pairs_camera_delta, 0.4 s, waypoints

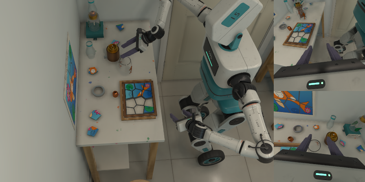R -80 -240 1894, -76 34 55, 2 -84 54, 68. L 227 128 1740, -27 -25 93, 94 -28 20, 65. Base. Camera 2433, 2 -54 -84

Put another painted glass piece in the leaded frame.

R: position x=-32 y=-125 z=+80 rotation rx=+0.2 ry=+8.1 rz=+14.7 | L: position x=+0 y=+0 z=+0 | base forward=+0 left=+0 turn_left=+0.0
